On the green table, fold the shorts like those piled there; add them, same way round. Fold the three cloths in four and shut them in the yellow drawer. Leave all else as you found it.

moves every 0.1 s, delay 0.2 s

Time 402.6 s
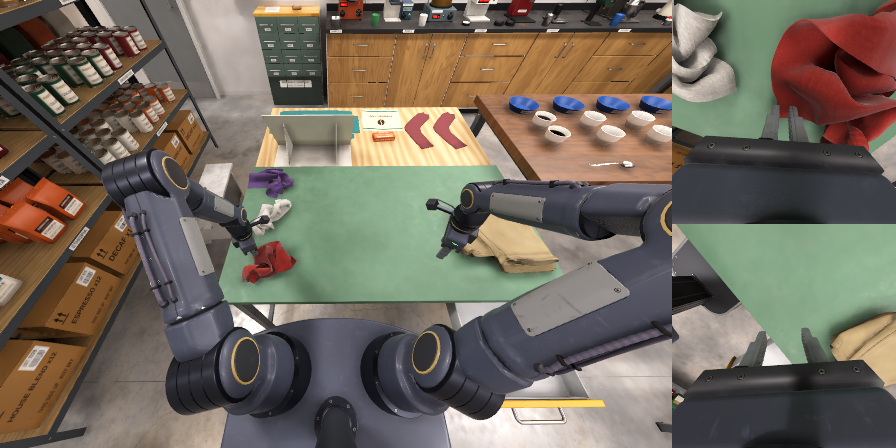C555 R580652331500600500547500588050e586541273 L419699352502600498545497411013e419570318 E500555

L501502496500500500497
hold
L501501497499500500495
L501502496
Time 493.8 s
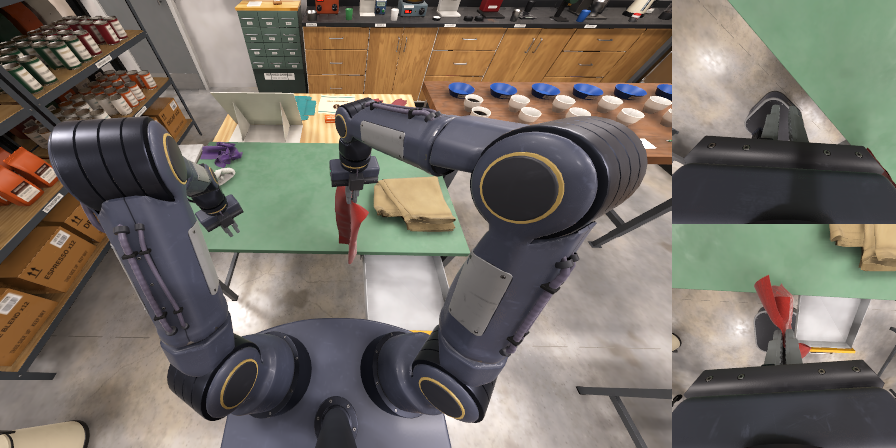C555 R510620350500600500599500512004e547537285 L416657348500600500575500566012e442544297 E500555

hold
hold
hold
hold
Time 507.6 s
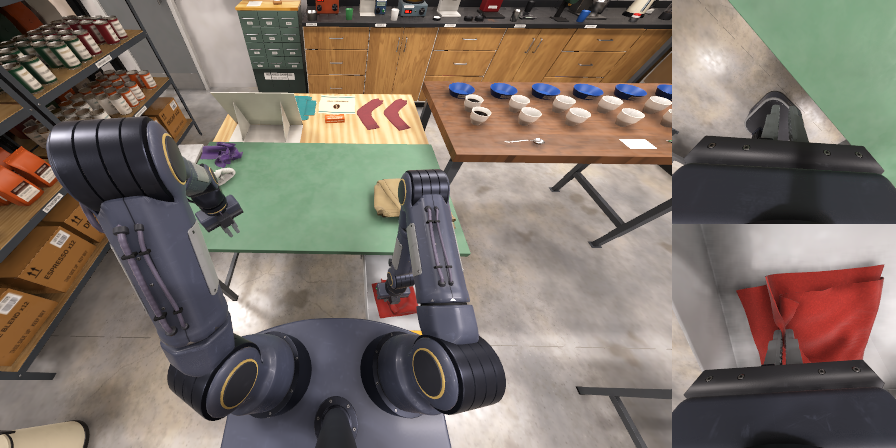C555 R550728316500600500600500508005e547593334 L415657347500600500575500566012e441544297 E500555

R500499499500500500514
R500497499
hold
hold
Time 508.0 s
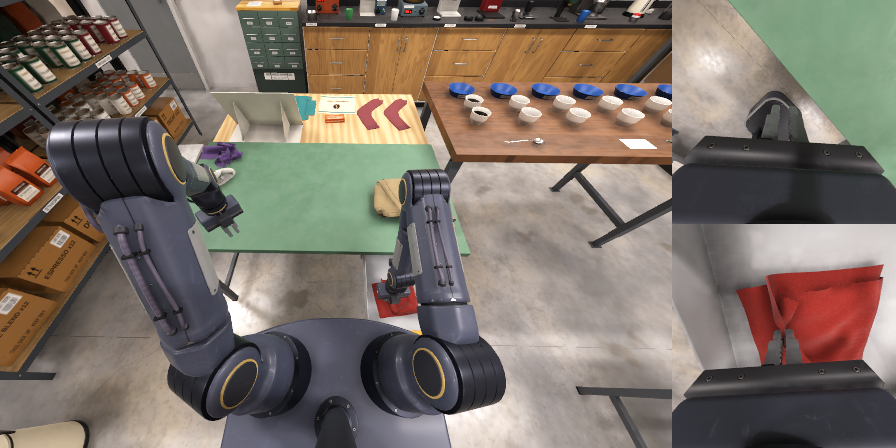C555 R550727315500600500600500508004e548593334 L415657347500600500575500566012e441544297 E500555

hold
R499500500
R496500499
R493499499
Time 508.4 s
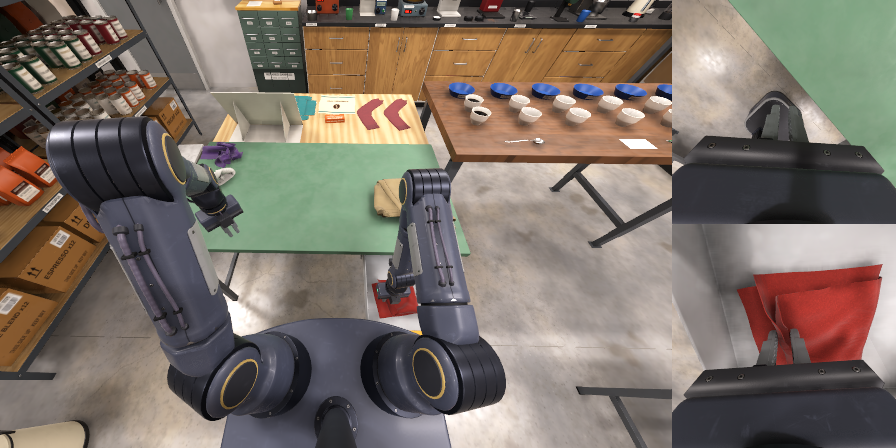C555 R550727316500600500600500508018e547593334 L415657347500600500575500566012e441544297 E500555

R492499499
R493500498
R493500498
R492499499
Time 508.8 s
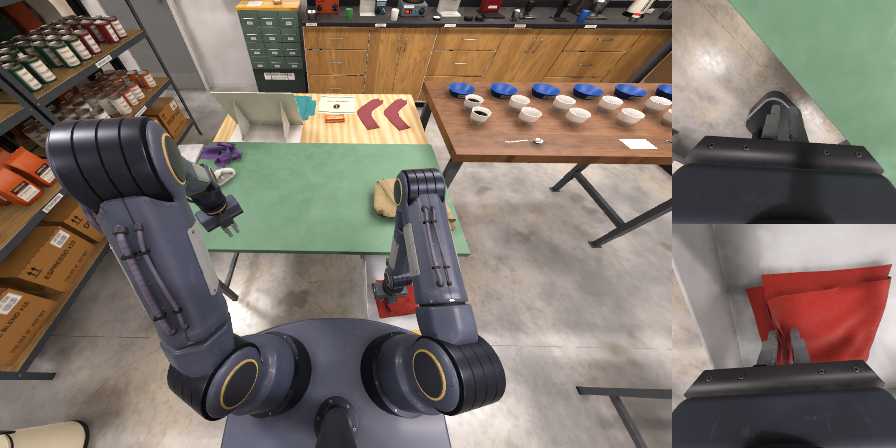C555 R548727315500600500600500508018e545593334 L416657347500600500575500566012e441544297 E500555

R492499499
R493500499
R496500499
hold
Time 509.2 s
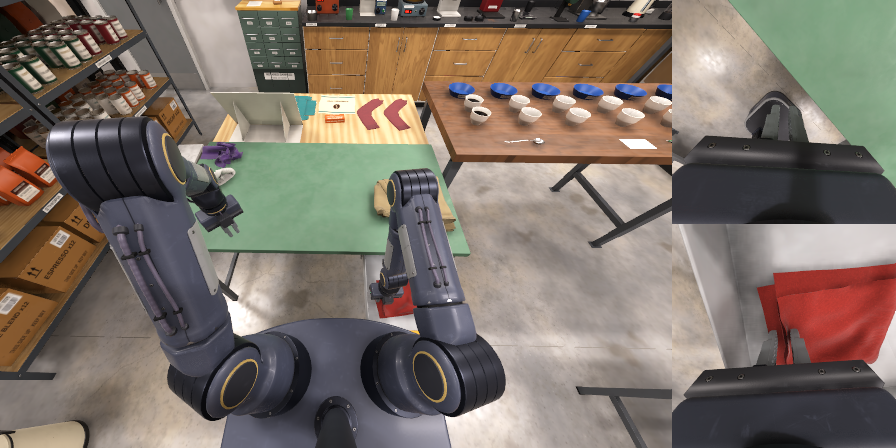C555 R544727315500600500600500508018e541593334 L416657347500600500575500566012e441544297 E500555

hold
R500488499
R500476500
R499472500
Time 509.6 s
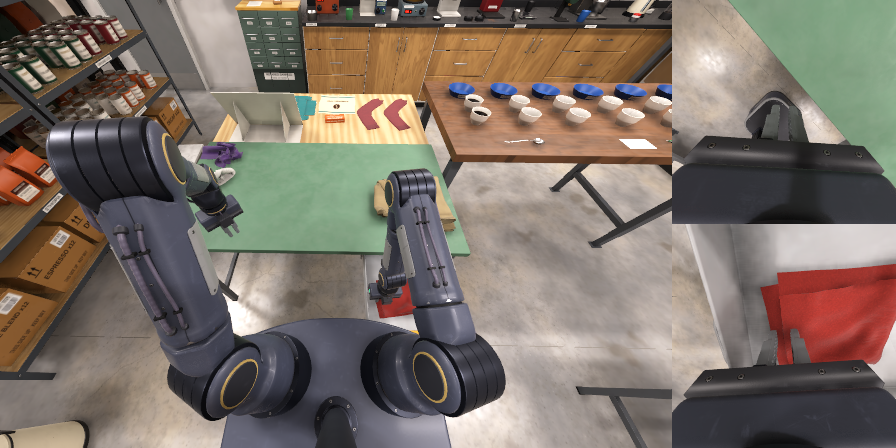C555 R543727315500600500600500508018e540593333 L415657347500600500575500566012e441544297 E500555

R499471500
R497467501
R495462503
R493459504501500499500
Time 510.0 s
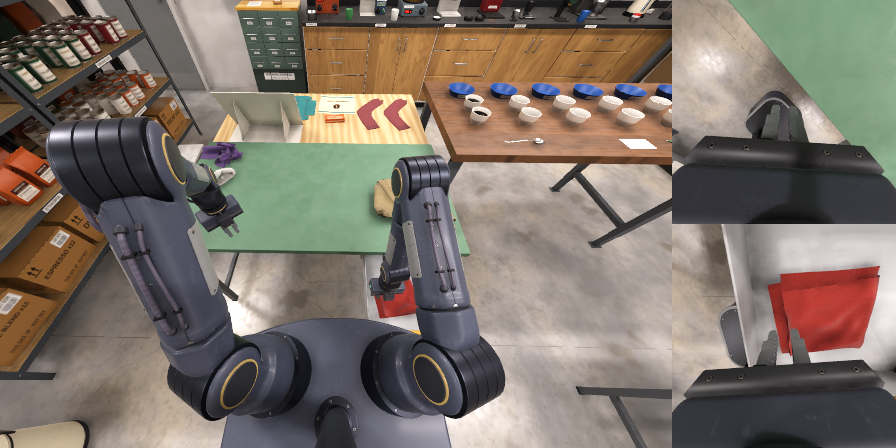C555 R543714315500600500600500508018e540580329 L416657347500600500575500566012e441544297 E500555

R492458504
R492458504
R492458505
R488461510499499500500
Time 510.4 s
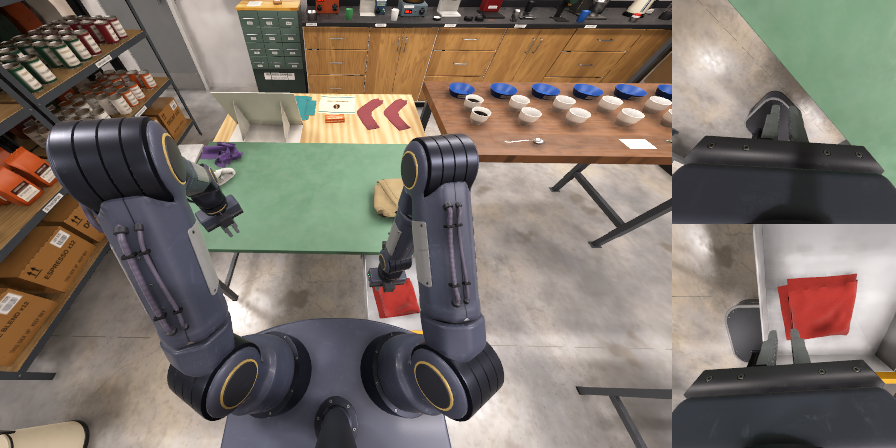C555 R539696317500600501600500508018e539561317 L416657347500600500575500566012e441544297 E500555

R484463516500498500504
R479464521500497500500
R477465523500497500507
R476466524500496499500
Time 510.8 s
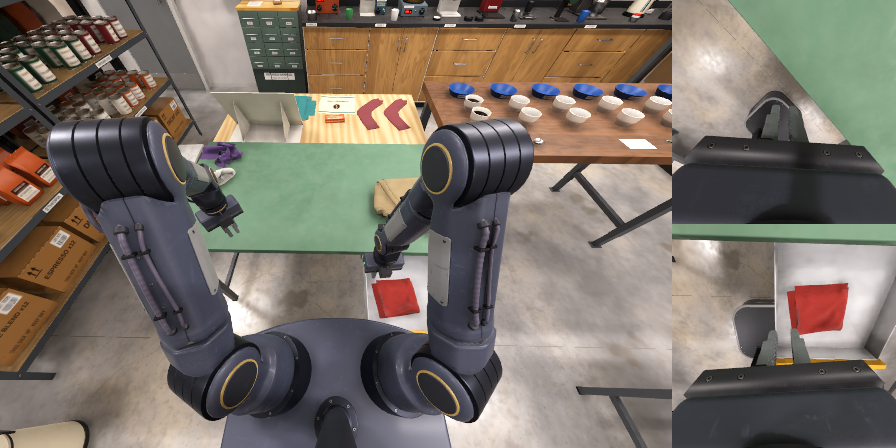C555 R533679323500600501600500510018e540547302 L416657348500600500575500566012e441544297 E500555

R476467525500496499500
R476466525500496500500
R478468522500497501500
R486481513500498500500
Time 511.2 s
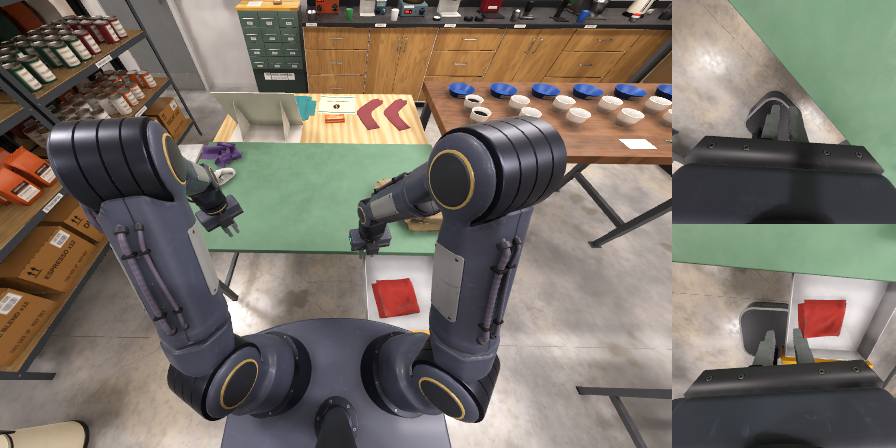C555 R522664334501600500599499515025e538541292 L416657348500600500575500566012e442544297 E500555

R496494504500499500503
hold
hold
hold
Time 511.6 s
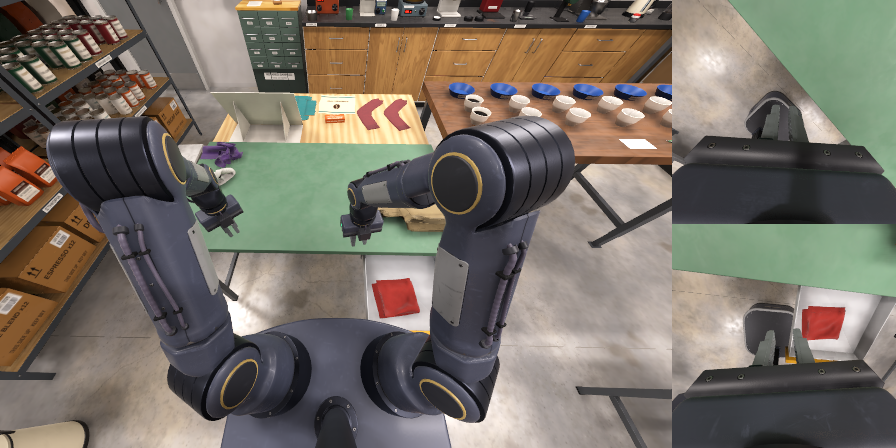C555 R517657339500600500598500518025e538540290 L416657348501600500575500566012e442544297 E500555

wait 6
R501500499
hold
hold
hold
B501502500
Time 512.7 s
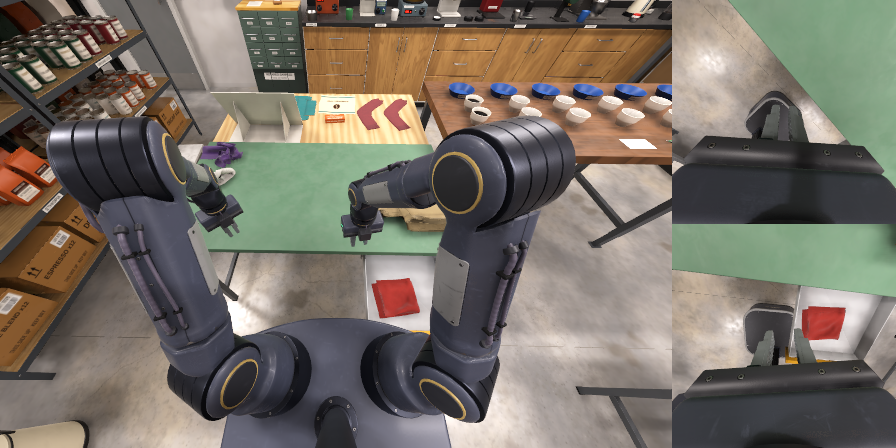C555 R517657339500600500598500518028e538540290 L416657348500600500575500566012e441544297 E500555

B505508500
B510516500
B515525500
B519533500
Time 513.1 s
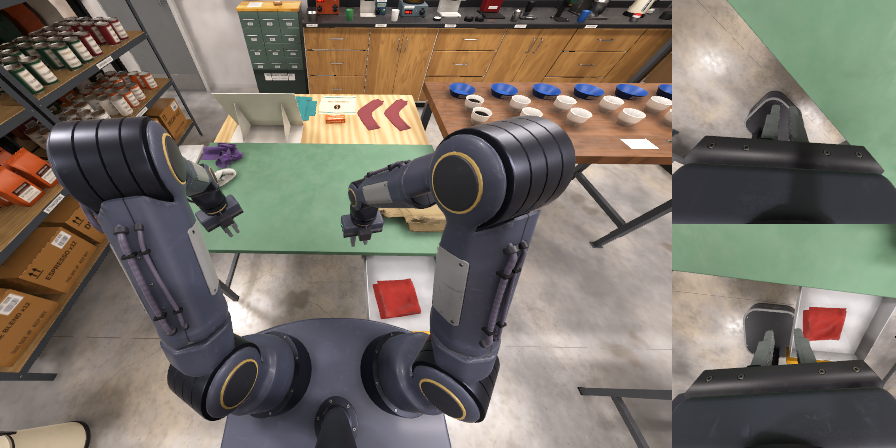C555 R517657339500600500598500518028e538540291 L415657348500600500575500566012e441544297 E500555

B523540500
B527545500
B529550500
B531554500
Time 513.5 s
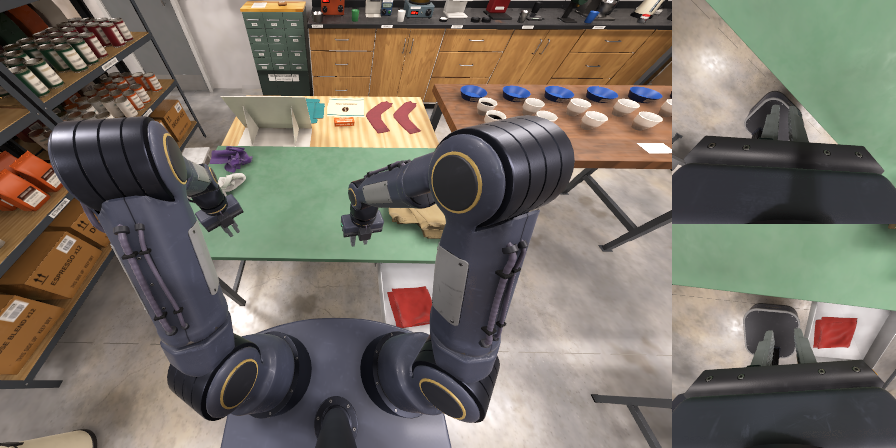C555 R517657339500600500598500518028e538540291 L415657348500600500575500566012e441544298 E500555

R500499498 B534557500
B534556500
B534557500
B533557500
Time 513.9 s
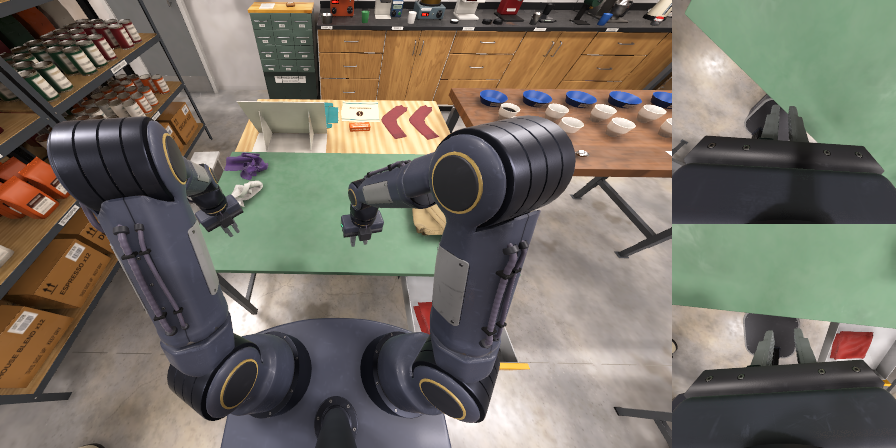C555 R517657339500600500598500518028e542540289 L416657348501600500575500566012e445544296 E500555

B531554500
B529550500
B526543500
B521536500
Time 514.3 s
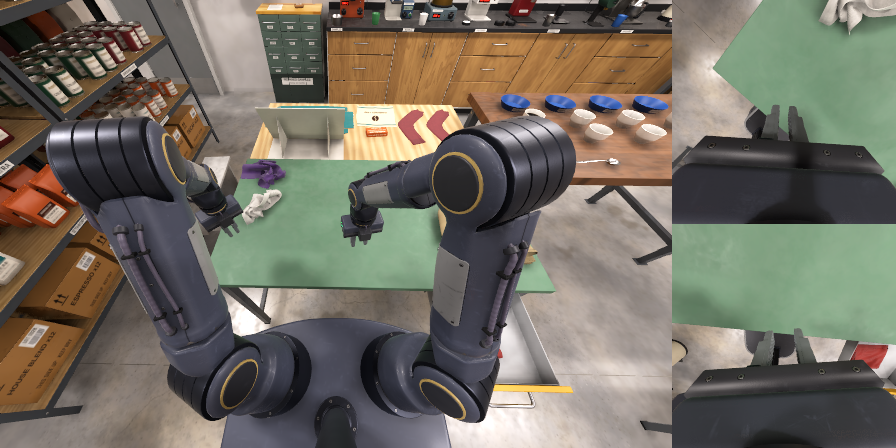C555 R517657338500600500598500518028e539540290 L416657347501600500575500566012e442544297 E500555

B517529500
B513523500
B509515500
hold
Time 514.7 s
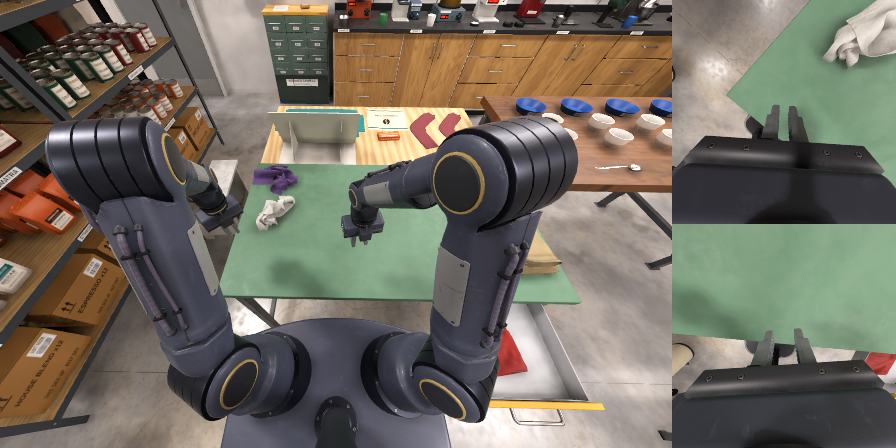C555 R518657338500600500598500518028e540540289 L416657347501600500575500566012e443544296 E500555

hold
hold
hold
hold
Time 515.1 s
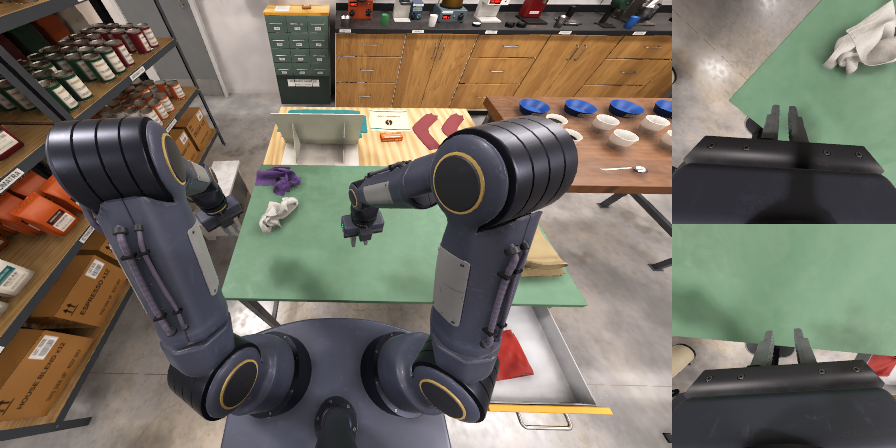C555 R517657338500600500598500518028e538540290 L416657347500600500575500566012e441544297 E500555

hold
hold
hold
R488504506504495503500
R476509513507490506500
